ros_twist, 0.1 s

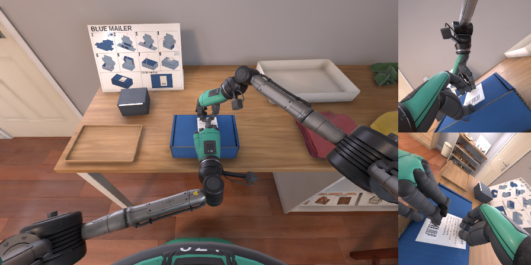R 549 -30 96, 0 4 -100, 20 98 4, 5, tips 15 37 124, 21 57 125, 4 57 126, -13 57 121, -28 59 110. L 457 -37 108, 70 5 -71, -71 -3 -70, 30, tips 15 -22 125, 23 -66 126, 7 -66 125, -10 -40 66, -21 -39 60. Base. Head 0 49. Camera 101 0 584, 62 0 -79, 0 -100 0

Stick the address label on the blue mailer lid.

right_twist: {linear: {x: 0.000, y: 0.000, z: 0.000}, angular: {x: 0.00, y: 0.00, z: 0.00}}
right_gripper: {position: 0.008}
right_thumb: {thumb_x: 0.000, thumb_y: 0.000, thumb_z: 0.000}
right_index: {index_x: 0.000, index_y: 0.000, index_z: 0.000}
right_middle: {middle_x: 0.000, middle_y: 0.000, middle_z: 0.000}
right_ring: {ring_x: 0.000, ring_y: 0.000, ring_z: 0.000}
right_little: {little_x: 0.000, little_y: 0.000, little_z: 0.000}
left_twist: {linear: {x: -0.067, y: 0.014, z: 0.059}, angular: {x: 0.04, y: 0.23, z: -0.40}}
left_gripper: {position: 0.032}
left_thumb: {thumb_x: 0.000, thumb_y: 0.000, thumb_z: 0.000}
left_index: {index_x: 0.000, index_y: 0.000, index_z: 0.000}
left_middle: {middle_x: 0.000, middle_y: 0.000, middle_z: 0.000}
left_ring: {ring_x: 0.000, ring_y: 0.000, ring_z: 0.000}
left_little: {little_x: 0.000, little_y: 0.000, little_z: 0.000}
cmd_vel: {linear: {x: 0.000, y: 0.000}, angular: {z: 0.00}}
head: {pan: 0.00, tilt: 0.00}
